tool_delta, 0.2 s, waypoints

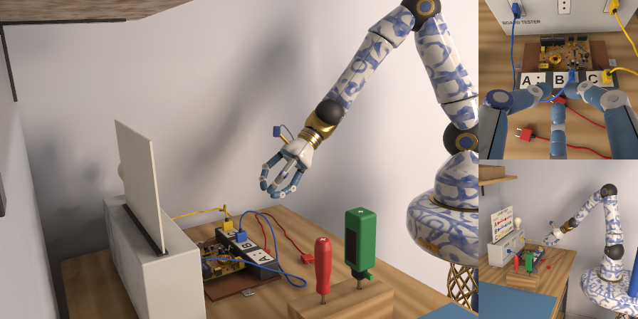R 57 344 973, -66 66 -36, -8 41 91, 19, tips 0 -18 146, 15 8 146, -15 9 146. Base. Camera 520, -2 26 97, 100 6 0

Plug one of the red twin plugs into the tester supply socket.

R489525495514494520501t500500500i501500500m500500500 B500500500
